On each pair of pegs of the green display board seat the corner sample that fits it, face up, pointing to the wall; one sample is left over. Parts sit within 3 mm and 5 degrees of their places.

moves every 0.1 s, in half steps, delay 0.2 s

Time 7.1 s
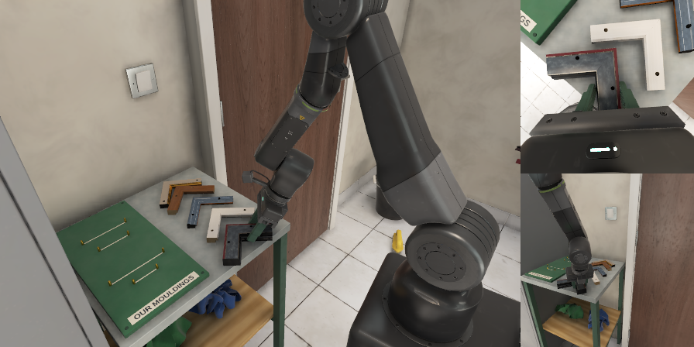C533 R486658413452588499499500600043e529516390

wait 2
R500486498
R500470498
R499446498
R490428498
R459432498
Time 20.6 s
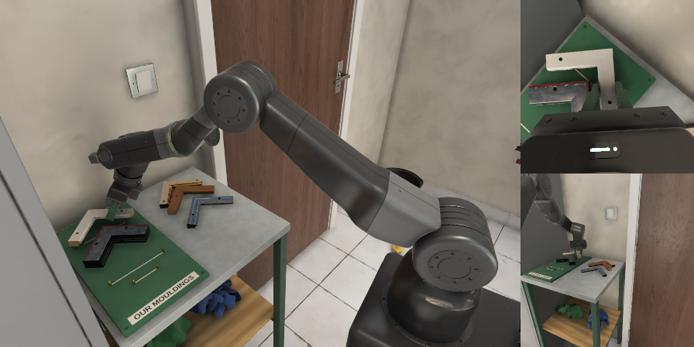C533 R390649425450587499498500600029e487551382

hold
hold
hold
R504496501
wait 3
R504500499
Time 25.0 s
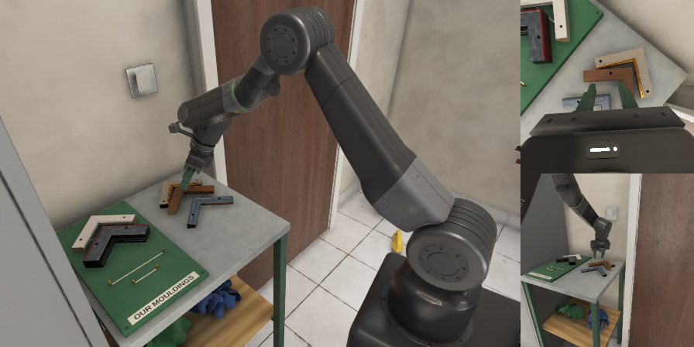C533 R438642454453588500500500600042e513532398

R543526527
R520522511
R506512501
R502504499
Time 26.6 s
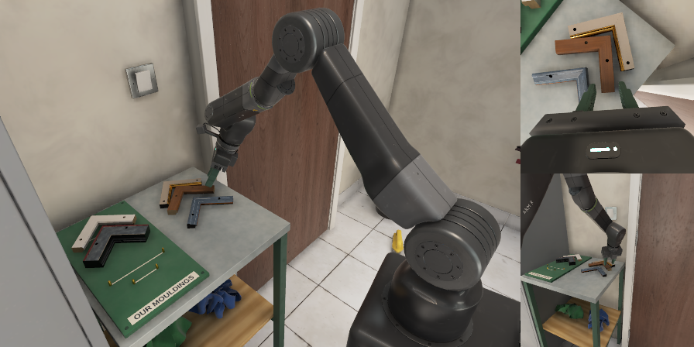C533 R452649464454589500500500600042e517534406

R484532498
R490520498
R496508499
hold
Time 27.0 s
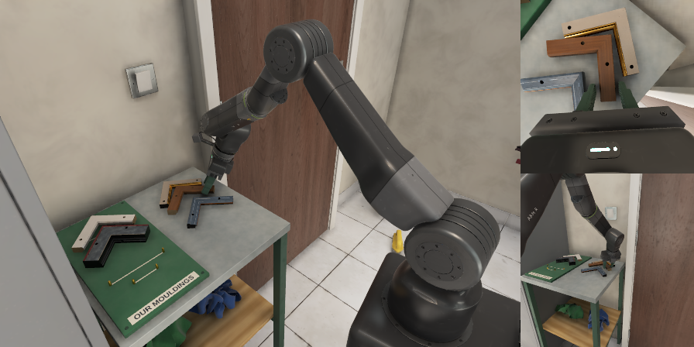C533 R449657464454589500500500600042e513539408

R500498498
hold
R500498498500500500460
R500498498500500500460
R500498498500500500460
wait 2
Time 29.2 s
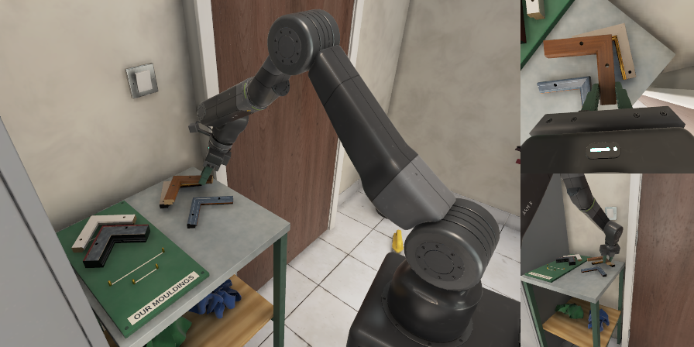C533 R448645462454589500501500600029e515534404

R493490397
R491500395
R491500395500498500500
R491498395
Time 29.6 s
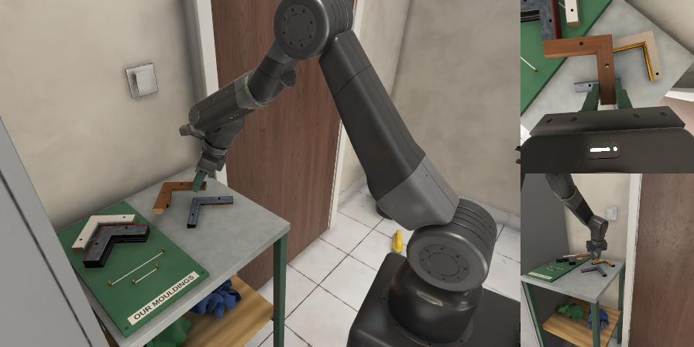C533 R446641442454589501501500600029e517524392

R493498397
R493498397
R491498395
R491498395
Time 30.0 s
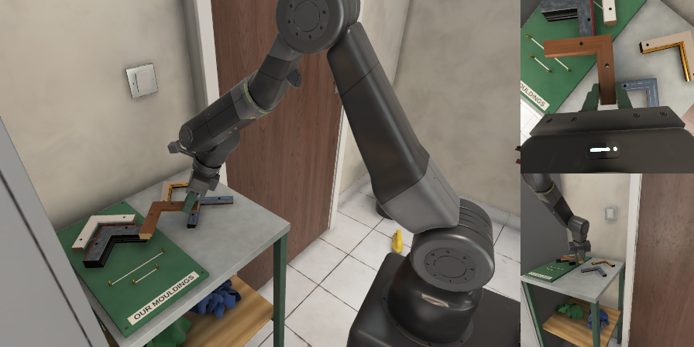C533 R444641419454589501500499600029e517519379

R493500397498498500500
R493502405
R494506416
R495522437
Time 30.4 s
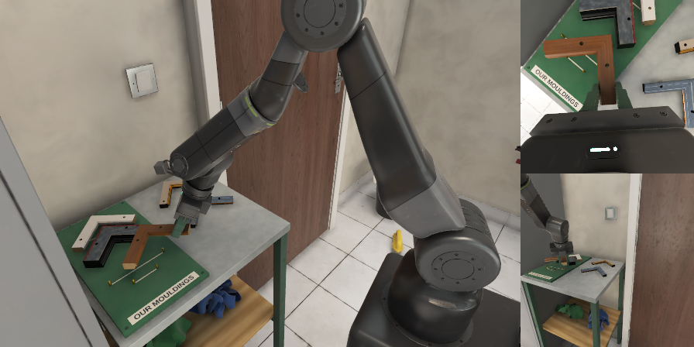C533 R441641396455589500499500600029e517515367

R497536456
R500536477
R502526492
R504514499
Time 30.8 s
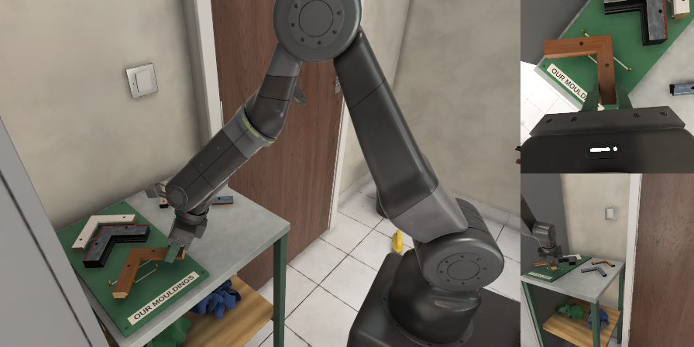C533 R440647383455589500499500600029e513516360

hold
hold
hold
hold
hold
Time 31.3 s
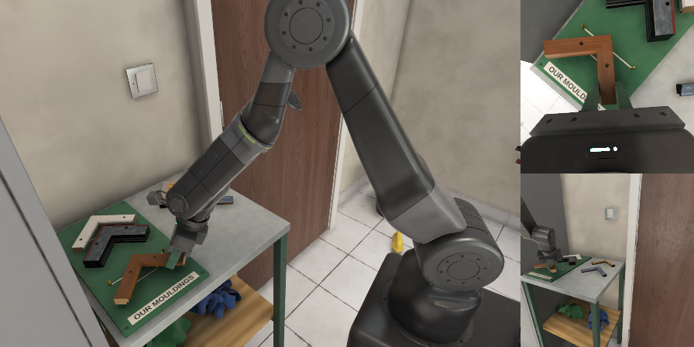C533 R440650383455589499499500600029e511518360

hold
hold
R502498500
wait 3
R504502501
R504508501500498502500
R502510500
R502510500
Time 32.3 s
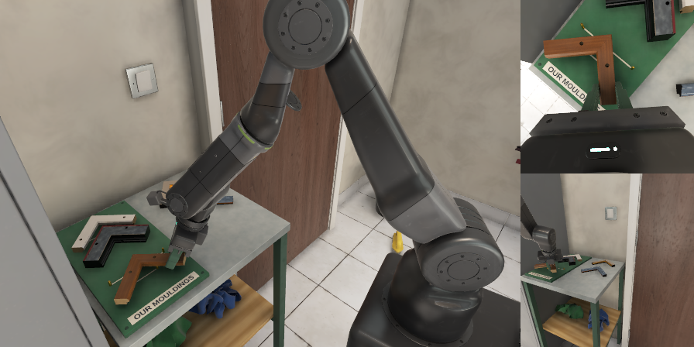C533 R440650383455589499499500600029e511519360

R502510499
R502508499
R502508499
R502508500
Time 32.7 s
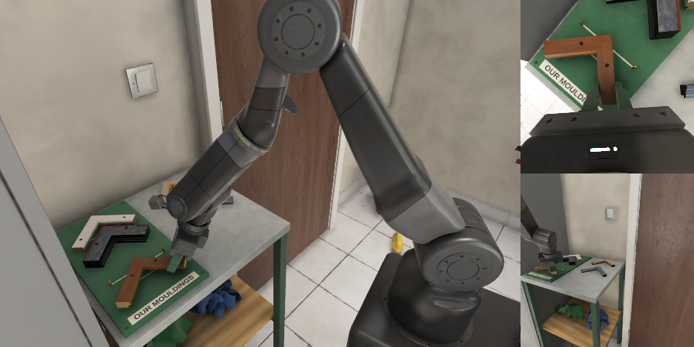C533 R440653383454589499498500600029e509520361

R502510500
R502508500
hold
hold
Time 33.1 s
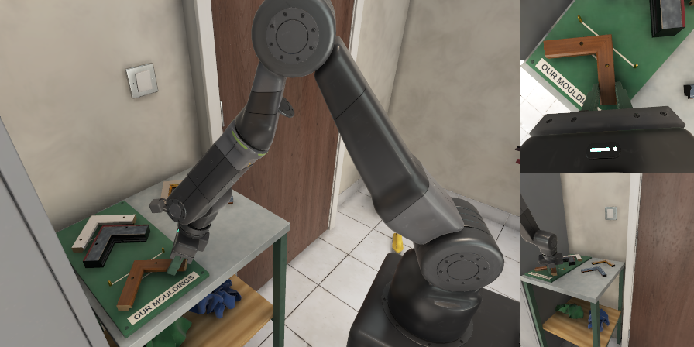C533 R440655383454589499498500600029e507521361

R502498500
hold
hold
hold
R502498499500500500514
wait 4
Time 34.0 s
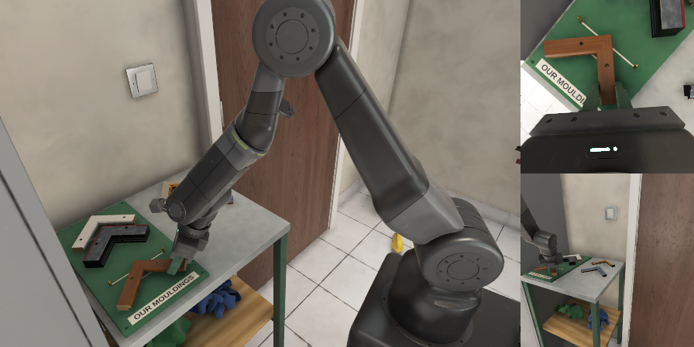C533 R440655383454589499498500600029e507521361

hold
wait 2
R508490500
R516476502
R528450505
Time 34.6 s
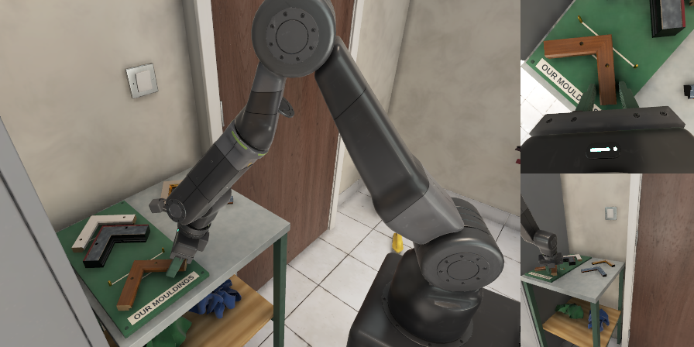C533 R440655383454589499498500600043e507521361

R532432514
R524440543
R507458578500498502500
R492480599500496502500
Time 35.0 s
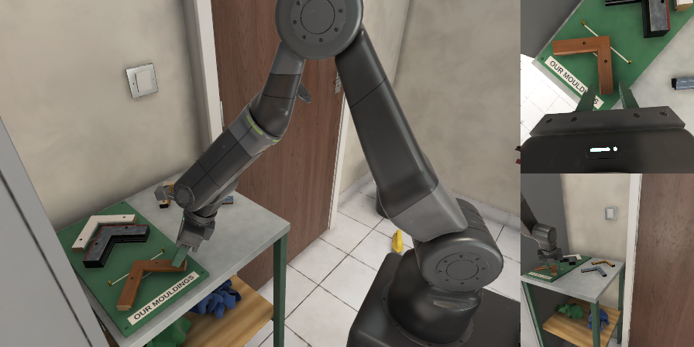C533 R445645384454589499498500600043e516515360

R484496603500494502500
R482504605
R482504605501496502500
R481504602501496502500
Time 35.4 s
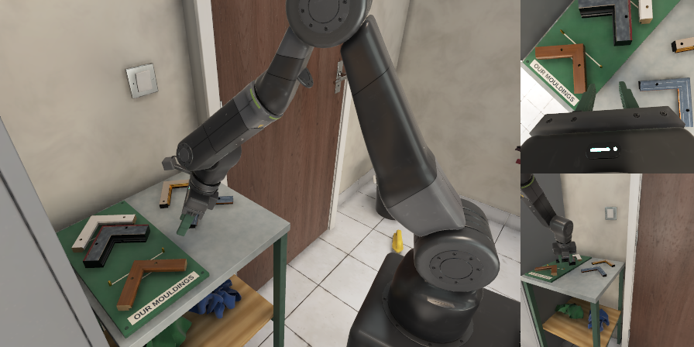C533 R444640404453588497495501600043e519515371

R480502604501496502500
R482502605500496502500
R482502605499498504500
R481504602501498504500
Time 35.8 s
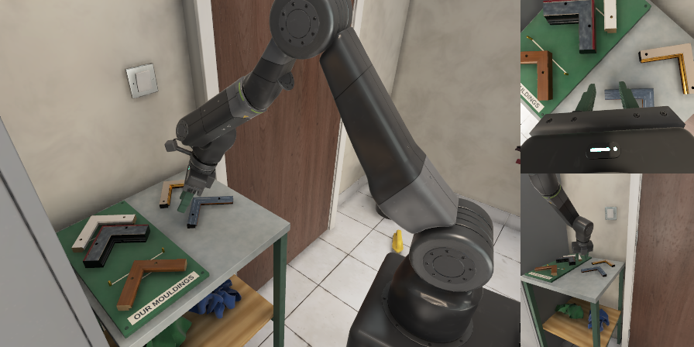C533 R439641427452588496492500600043e515522384

R481504602501496502500
R483504603501496502500
R483506603501496502500
R483512593501496502500
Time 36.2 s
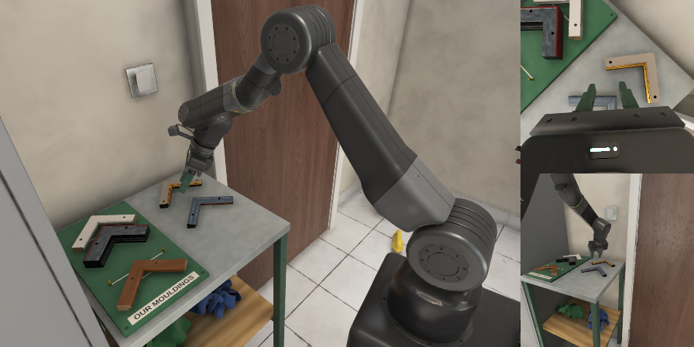C533 R435642451451587494489501599043e511533398

R484520579
R490524549
R497522522500500502500
R499510506
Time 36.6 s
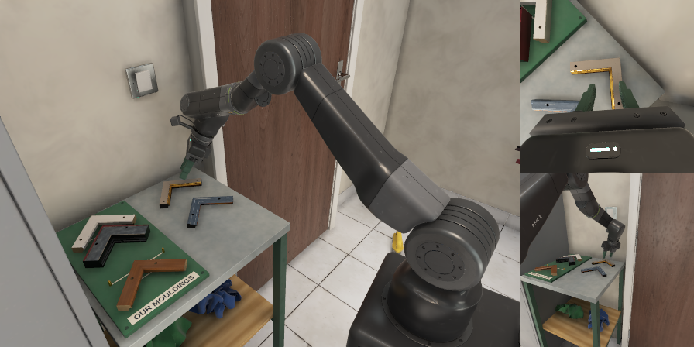C533 R431645471450586493486500599043e508547411

hold
R500498498502500500500
hold
hold
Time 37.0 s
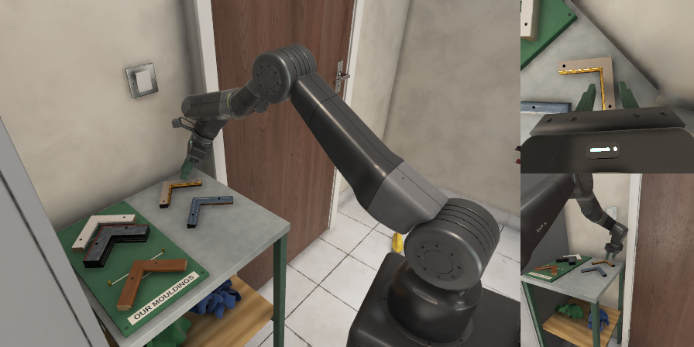C533 R430649475449586492486501599043e507551413

hold
hold
R501498496
hold
R501498496
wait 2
R500506498
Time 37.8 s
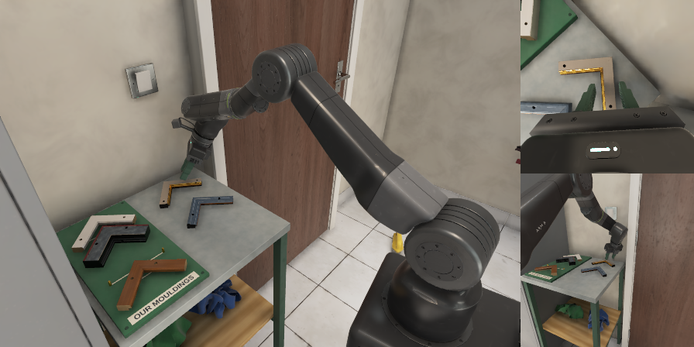C533 R430649474449586493486500599043e507550413

R500516498
R500528498
R502536499
R502532499
R500520498
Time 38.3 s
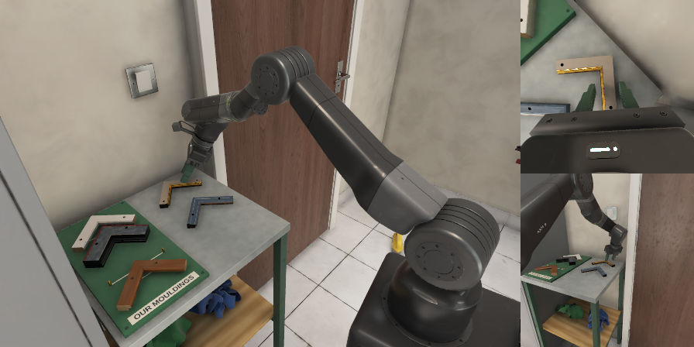C533 R430652474449586493486500599043e507552414

R500508498
hold
hold
hold
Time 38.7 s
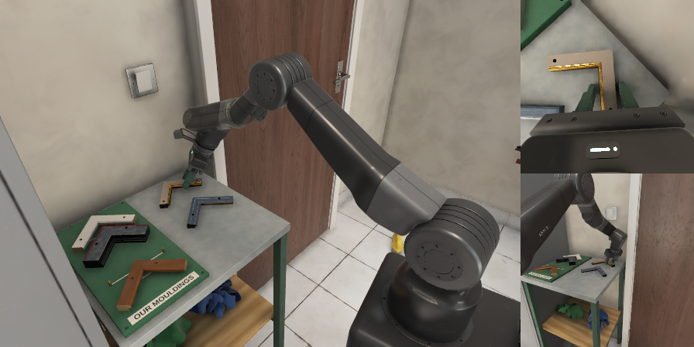C533 R430658474449586493486500599043e506555415

R500498498500500500460
R500498498500500500460
R500498498500500500460
hold
R502498499500500500463
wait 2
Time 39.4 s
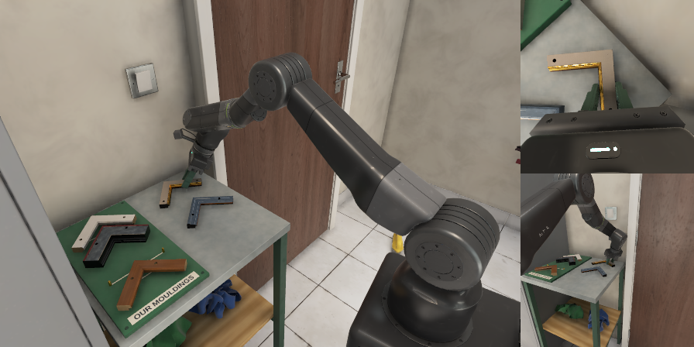C533 R430658474449586493486500599029e505555415

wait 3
R500488498
R501472496
R501446494
R499428487
R495430462500502500500
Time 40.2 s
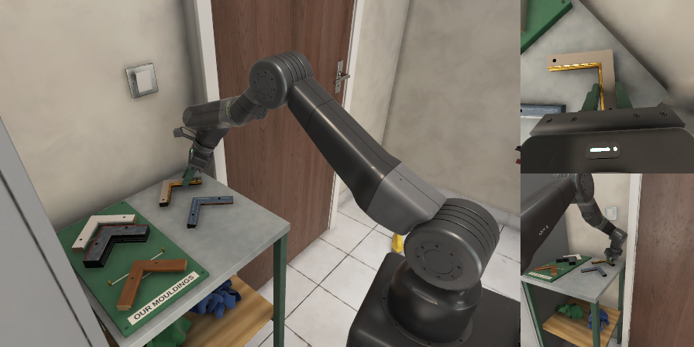C533 R430655474449586493486500599029e506553414

R492446432500504500500
R491470411500504500500
R490490401500504500500
R489498396500504500500
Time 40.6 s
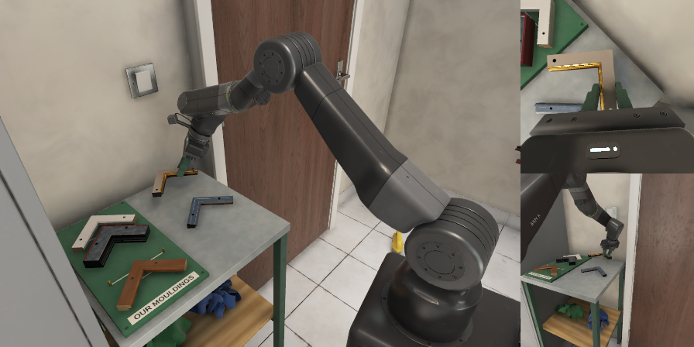C533 R429642466449586494488500599029e509542407

R489498396500504500500
R488498398500504500500
R490498399500504500500
R490498399498504500500
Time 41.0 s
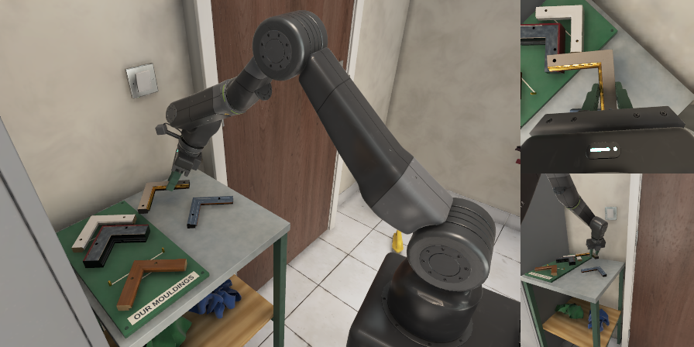C533 R427640444449586496491500600029e508532393

R488498398498504500500
R488500398500504500500
R490498401500504500500
R492502409500504500500
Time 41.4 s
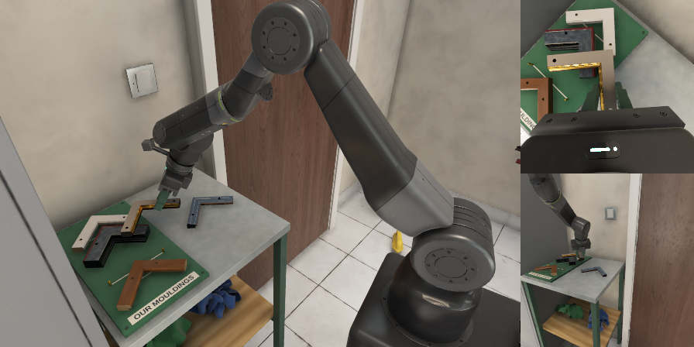C533 R424641422449586497495500600029e508526381

R493508422500504502500
R495524439
R496536458
R500536477
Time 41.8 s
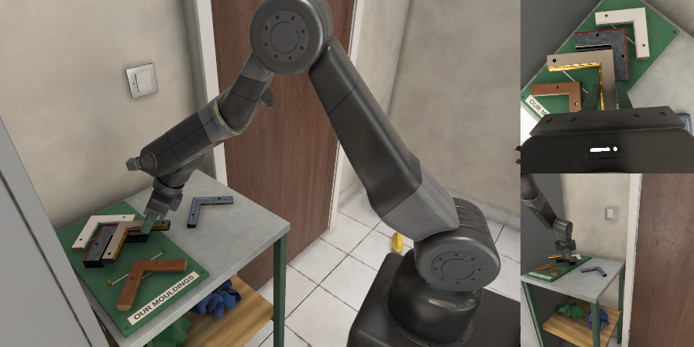C533 R421641402449586499498500600029e507523369

R502526492500500500500
R504512499
R502502500
R502498500
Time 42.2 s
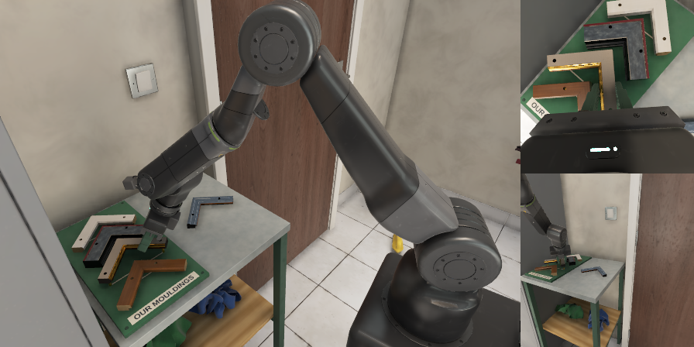C533 R421649396449586499498500600029e503526367

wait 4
R504498501
hold
hold
hold
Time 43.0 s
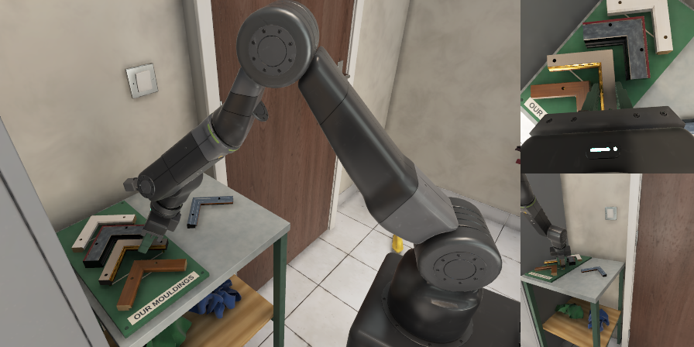C533 R421650396449586499498500600029e502527367

R502500500
R502504500
R502508500
R502510500
R502510500
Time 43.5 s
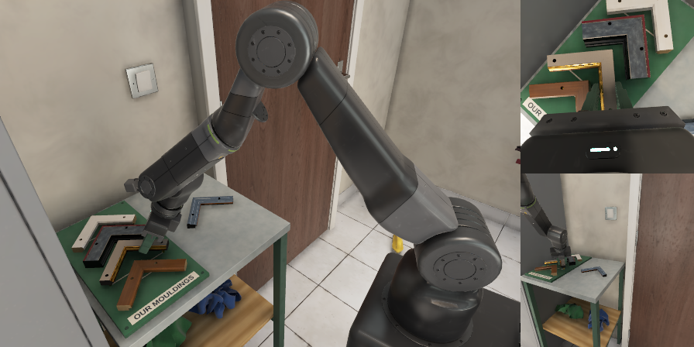C533 R421650396449586499498500600029e502527367

R502508500
R502508500
R502510500
R502510500
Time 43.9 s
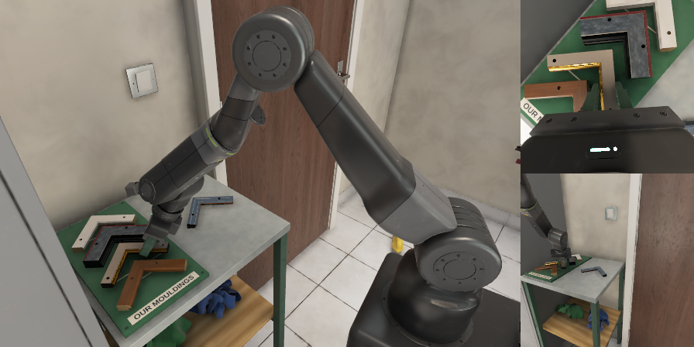C533 R421653396449586499498500600029e501528368

R502508500
hold
hold
R502502499500500500511
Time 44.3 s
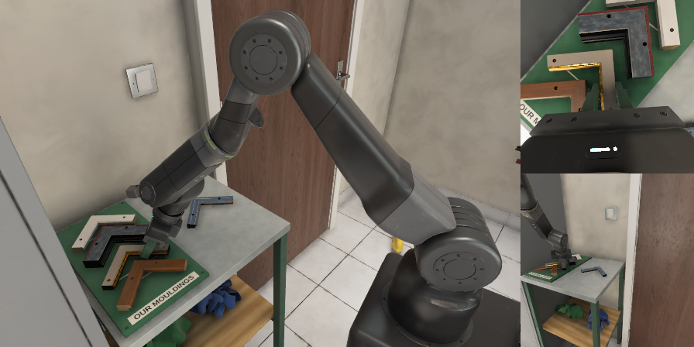C533 R421655396449586499498500600029e500530368

hold
hold
hold
hold
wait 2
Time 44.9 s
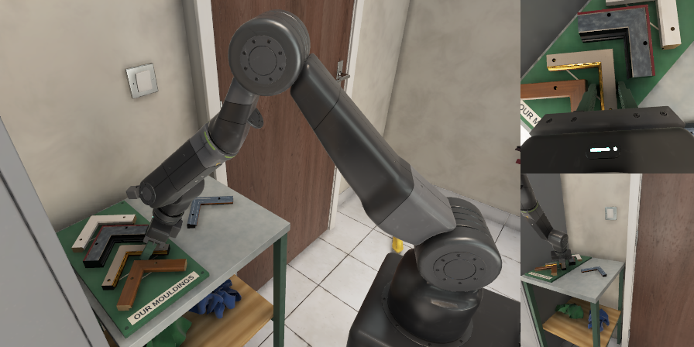C533 R421655396449586499498500600040e499530368

hold
R508488500
R516474500
R529452501
R539434500
R549422494
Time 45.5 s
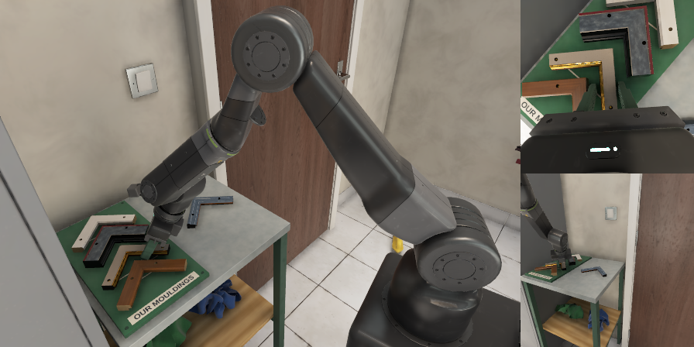C533 R422653396449586499498500600040e501528368

R554418489
R554424483
R550436480
R535456484
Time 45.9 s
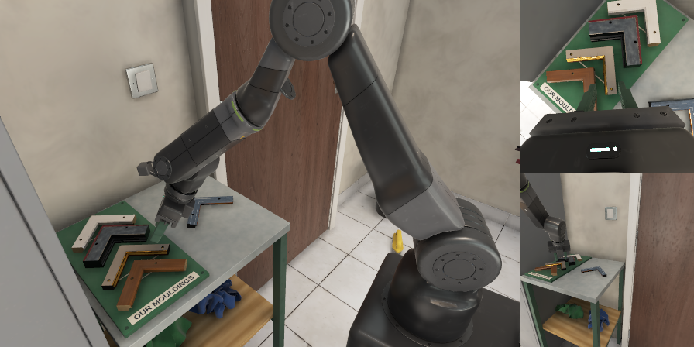C533 R432637395448586499498500600040e516516365

R521472491
R510488494
R505496497
hold
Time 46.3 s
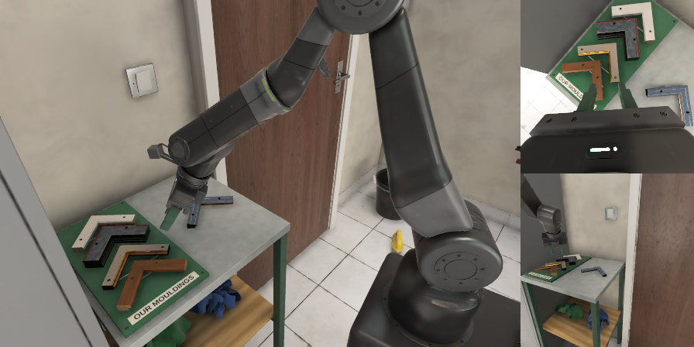C533 R440626391449586499498500600040e527509361

hold
hold
R502498500
hold
